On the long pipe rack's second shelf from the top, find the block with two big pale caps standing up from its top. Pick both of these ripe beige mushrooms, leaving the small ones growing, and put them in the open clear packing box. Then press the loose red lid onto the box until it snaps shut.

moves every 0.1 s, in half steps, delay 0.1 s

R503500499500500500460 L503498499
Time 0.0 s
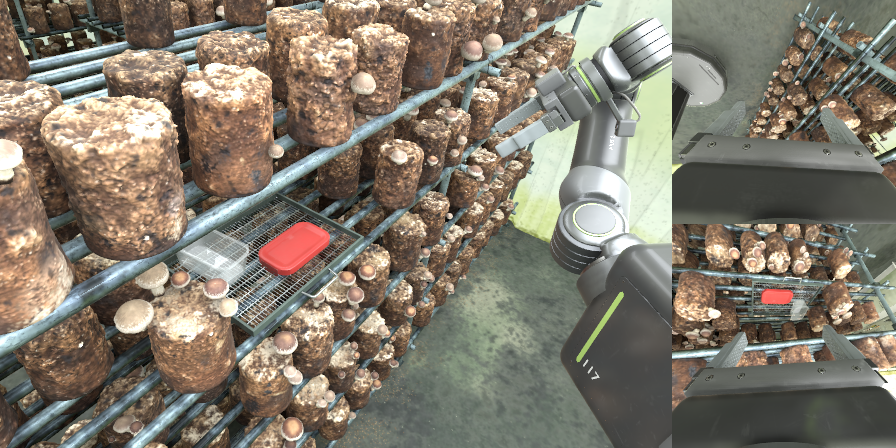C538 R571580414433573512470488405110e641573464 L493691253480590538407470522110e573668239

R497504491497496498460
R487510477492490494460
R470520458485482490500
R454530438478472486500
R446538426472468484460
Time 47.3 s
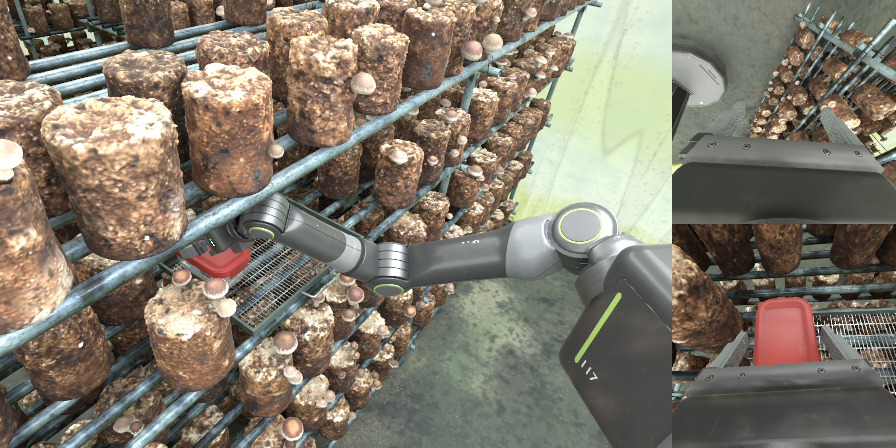C538 R443648422437565543556500583104e538652412 L493691253480590538407470522110e573668239

hold
hold
hold
R507504497
R514514493
R516522494
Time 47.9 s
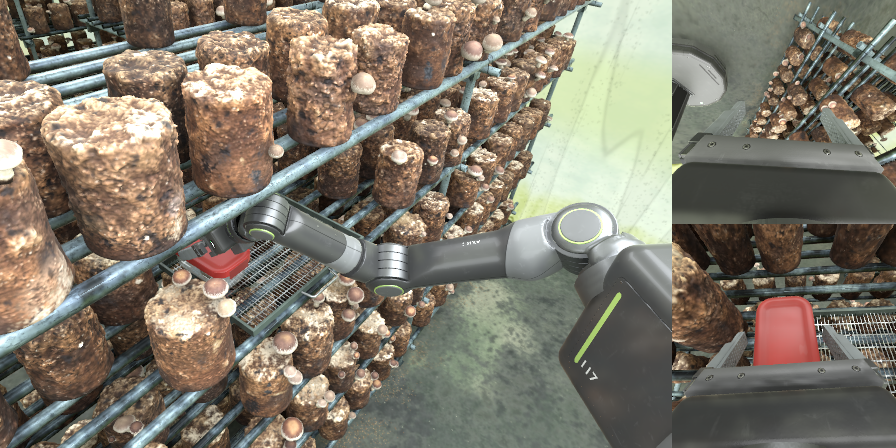C538 R443649421437565543556499583110e538653412 L493691253480590538407470522110e573668239

R509520497
R504512498
R503504499
hold
hold
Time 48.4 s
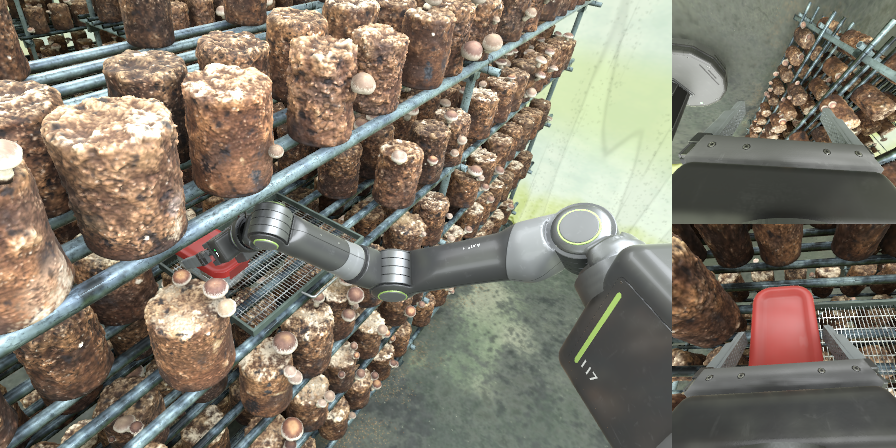C538 R444653420437565543556500583110e540656411 L493691253480590538407470522110e573668239

R504498501500500500485
hold
hold
hold
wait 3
R503490499499500502497
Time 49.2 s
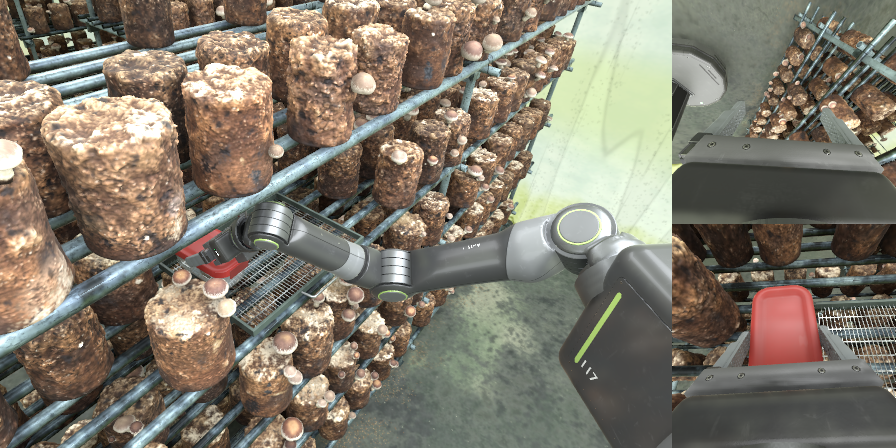C538 R444653420437565543556499583097e540656412 L493691253480590538407470522110e573668239

R503484499
hold
R504492501
R504494501502500501500
hold
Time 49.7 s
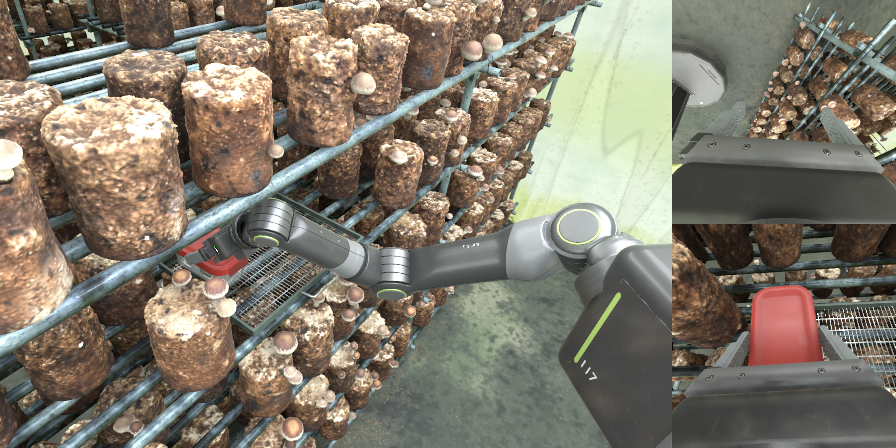C538 R444651421437565542556500583097e540656412 L493691253480590538407470522110e573668239

hold
hold
R503504499
R503512499
hold
hold
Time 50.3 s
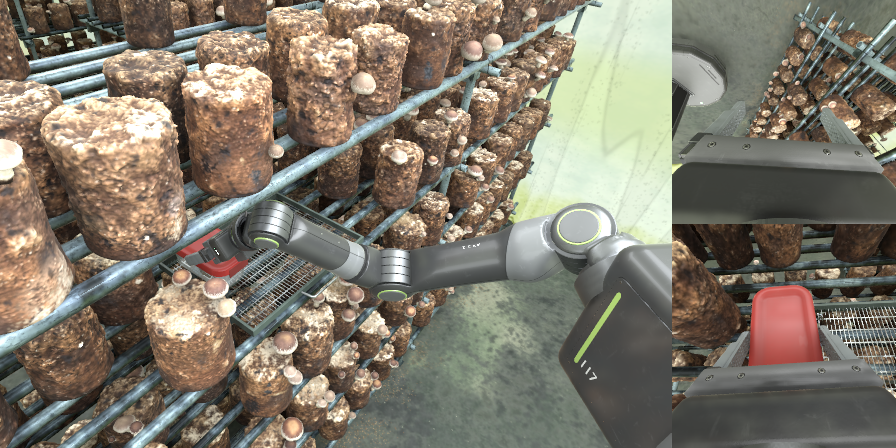C538 R444653421436564543556500583097e540656412 L493691253480590538407470522110e573668239

hold
R504500501500500500513
hold
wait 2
R503498499
hold
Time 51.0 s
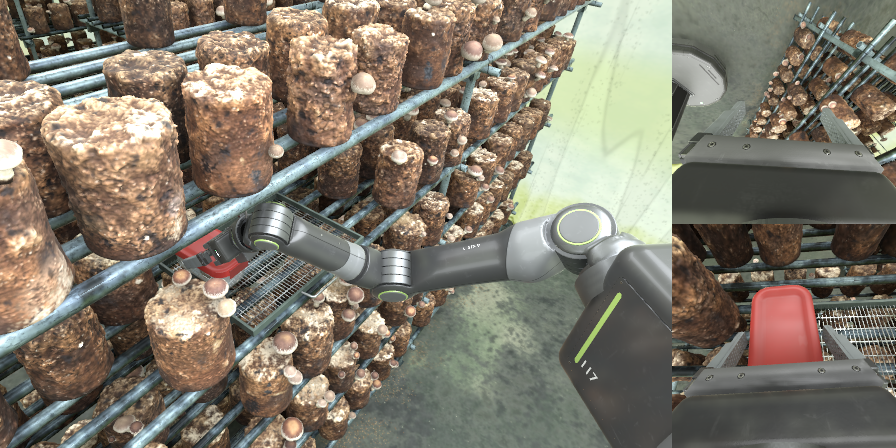C538 R444653421437564543556500583110e540657412 L493691253480590538407470522110e573668239

R503486499
R504466498
R514456490500494500500
R534460474500484500500
R552472462500476500500
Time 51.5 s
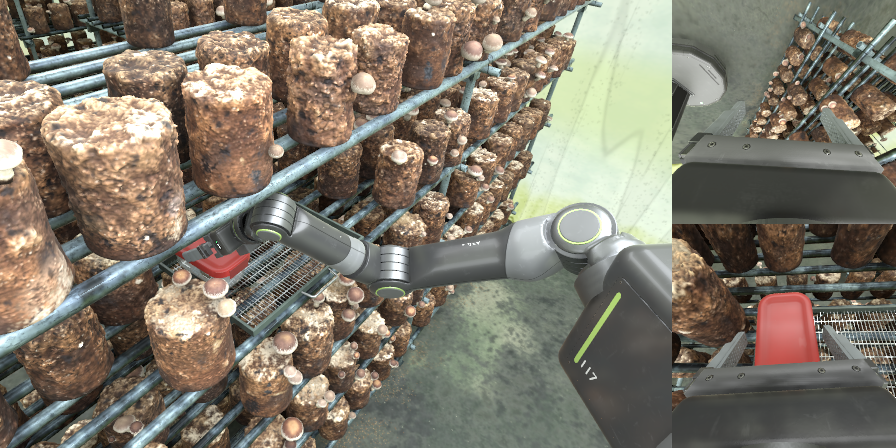C538 R446646419435564540553500585110e539654412 L493691253480590538407470522110e573668239

R561482452500472500500
R565488445500468500500
R566490443500466500500
R566492443500466500500
R566492443498466499500
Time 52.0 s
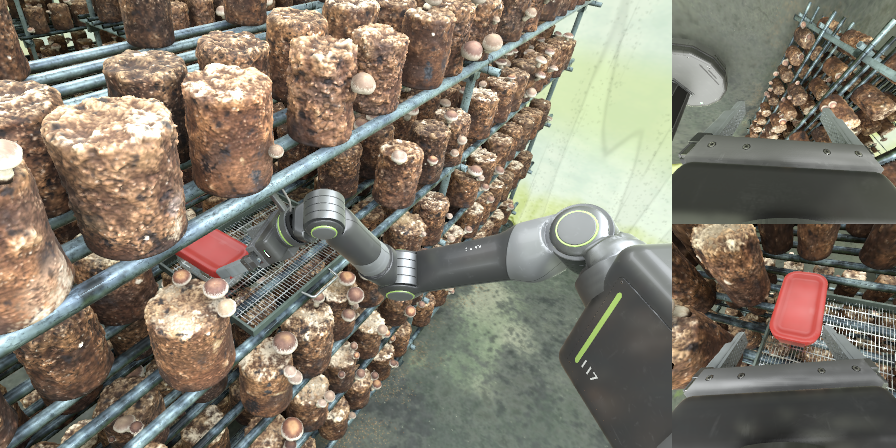C538 R463642405426564520526499597110e545661417 L493691253480590538407470522110e573668239

R568490444498466499500
R567490446500468500500
R558492452500472500500
R544494462498478499500
R529496478498488499500
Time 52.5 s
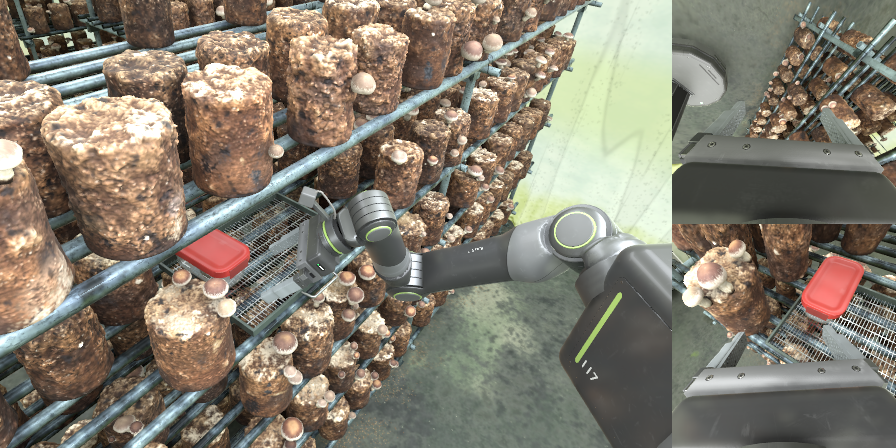C538 R480640391423564498497499600110e550665420 L493691253480590538407470522110e573668239

hold
R504498498500498500500
hold
hold
hold
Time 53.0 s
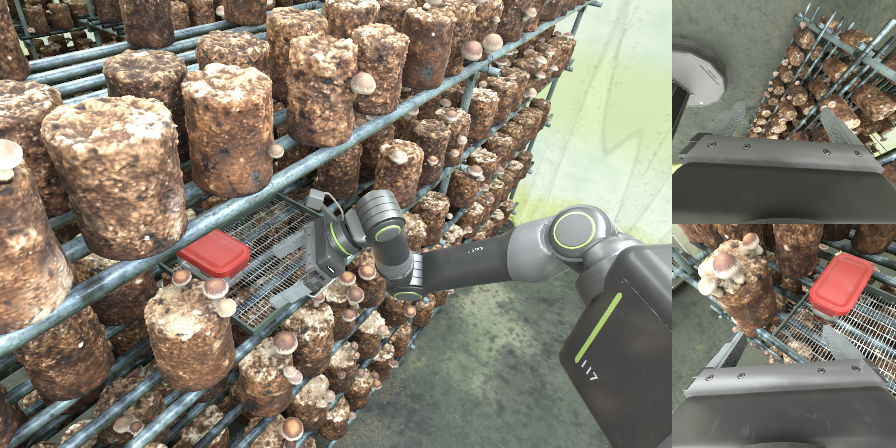C538 R482640389423564495493500600110e551666421 L493691253480590538407470522110e573668239

hold
hold
hold
hold
hold
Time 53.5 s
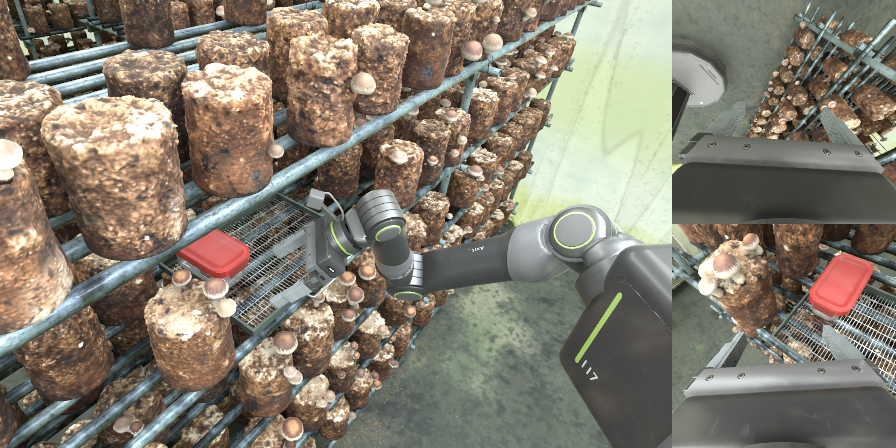C538 R482640389423564495493500600110e551666421 L493691253480590538407470522110e573668239

hold
hold
hold
hold
hold
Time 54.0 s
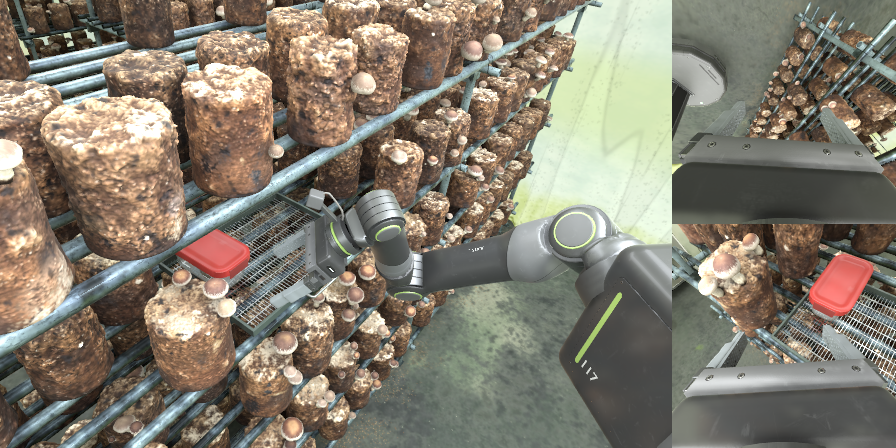C538 R482640389423564495494500600110e551666421 L493691253480590538407470522110e573668239

done
